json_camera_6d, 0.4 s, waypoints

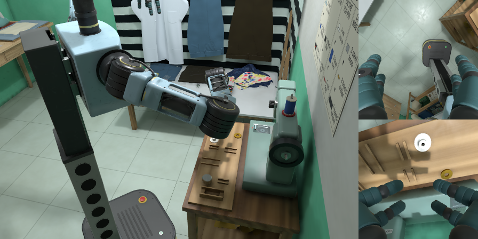R 185 33 1140, 24 84 49, 48 -54 69, 39, tips 19 -27 111, 19 28 112, -19 27 112, -19 -27 112. L -135 -495 1262, 5 80 59, 48 50 -72, 112, tips 19 66 131, 19 -66 131, -19 -66 131, -19 66 131. Base. Camera 819, -5 -80 -59
{"right": {"position": [0.185, 0.033, 1.140], "rotation": [-0.844, -0.068, 0.532, 0.479, -0.542, 0.690], "gripper": 0.039, "thumb": [0.019, -0.027, 0.111], "index": [0.019, 0.028, 0.112], "middle": [-0.019, 0.027, 0.112], "ring": [-0.019, -0.027, 0.112]}, "left": {"position": [-0.135, -0.495, 1.262], "rotation": [0.874, -0.325, 0.361, 0.483, 0.499, -0.720], "gripper": 0.112, "thumb": [0.019, 0.066, 0.131], "index": [0.019, -0.066, 0.131], "middle": [-0.019, -0.066, 0.131], "ring": [-0.019, 0.066, 0.131]}, "base": [0.000, 0.000, 0.000]}

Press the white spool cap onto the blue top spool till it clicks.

{"right": {"position": [0.168, 0.051, 1.181], "rotation": [-0.838, -0.076, 0.540, 0.489, -0.543, 0.683], "gripper": 0.039, "thumb": [0.019, -0.028, 0.112], "index": [0.019, 0.027, 0.111], "middle": [-0.019, 0.027, 0.112], "ring": [-0.019, -0.027, 0.111]}, "left": {"position": [-0.135, -0.495, 1.262], "rotation": [0.874, -0.326, 0.361, 0.483, 0.498, -0.720], "gripper": 0.112, "thumb": [0.019, 0.066, 0.131], "index": [0.019, -0.066, 0.131], "middle": [-0.019, -0.066, 0.131], "ring": [-0.019, 0.066, 0.131]}, "base": [0.000, 0.000, 0.000]}
